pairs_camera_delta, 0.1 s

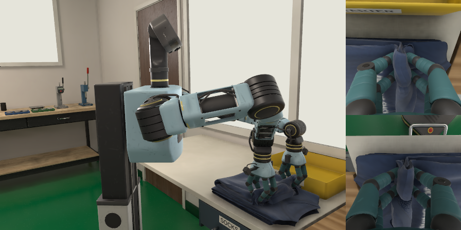R 322 294 986, 3 99 16, -55 -11 83, 11, tips 19 -10 131, 19 18 132, -19 15 131, -19 -13 132. L 485 272 1092, 4 99 15, 55 11 -83, 10, tips 19 10 131, 19 -17 132, -19 -14 132, -19 14 131. Base. Camera 532, -3 -99 -16

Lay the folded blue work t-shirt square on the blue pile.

R: position x=-2 y=+2 z=+3 rotation rx=+0.0 ry=+0.0 rz=+0.1 grip=-11 thumb thumb_x=+0 thumb_y=+12 thumb_z=-5 index index_x=+0 index_y=-19 index_z=-8 middle middle_x=+0 middle_y=-18 middle_z=-7 ring ring_x=+0 ring_y=+18 ring_z=-8 | L: position x=-2 y=+2 z=+3 rotation rx=+0.1 ry=-0.1 rz=+0.2 grip=-10 thumb thumb_x=+0 thumb_y=-12 thumb_z=-5 index index_x=+0 index_y=+20 index_z=-9 middle middle_x=+0 middle_y=+19 middle_z=-8 ring ring_x=+0 ring_y=-17 ring_z=-7 | base forward=+0 left=+0 turn_left=+0.0
